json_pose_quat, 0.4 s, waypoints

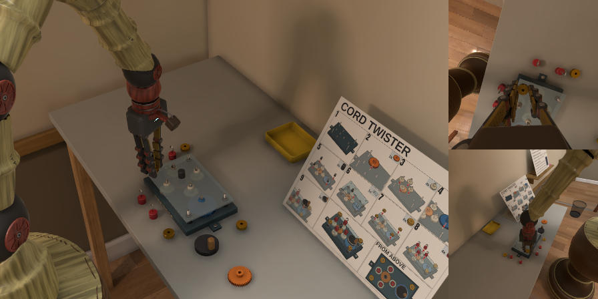R 436 314 71, 1 1 -100, 90 43 1, 24. Base. Camera 42 -740 1034, 38 67 -64, 87 -50 -1
{"arm": {"position": [0.436, 0.314, 0.071], "rotation": [0.001, 0.535, 0.845, 0.006], "gripper": 0.024}, "base": [0.000, 0.000, 0.000]}

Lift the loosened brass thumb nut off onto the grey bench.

{"arm": {"position": [0.436, 0.313, 0.075], "rotation": [0.001, 0.525, 0.851, 0.005], "gripper": 0.000}}
